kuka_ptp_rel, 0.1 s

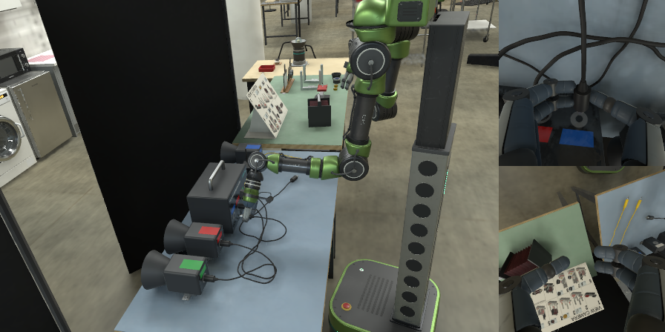R joints 47 6 134 -6 -111 -139, 362 -469 289, 24 26 -93, -9 96 25, 32, tips 0 -25 129, 12 24 130, -12 24 130. L joints 19 0 97 -36 -84 -90, 470 413 55, 21 0 -98, -24 97 -5, 15, tips 0 17 128, 12 -16 130, -12 -16 130. Torso joints 757. Base. Camera -215 1438 983, 47 -74 -49, -87 -49 -10

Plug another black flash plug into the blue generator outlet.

R: GRIP(32.0)
L: PTP_REL {A1 -0.04, A2 0.56, A3 -0.63, A4 -0.01, A5 0.06, A6 -0.06}
L: GRIP(0.1)
